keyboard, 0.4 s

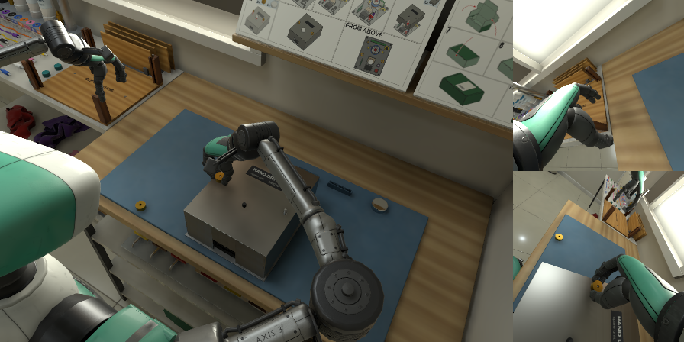R -61 682 586, 1 100 0, -69 0 72, 17, tips 15 31 124, 24 62 125, 6 65 125, -10 40 63, -21 40 57. L -373 641 863, 1 100 0, -28 0 -96, 79, tips 15 0 124, 24 -94 125, 7 -94 126, -10 -40 66, -22 -39 60. Base. Camera 811, 3 75 66, 100 -4 0

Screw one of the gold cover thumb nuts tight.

R> e29 x15 ring 0 0 -2 little 0 1 -3
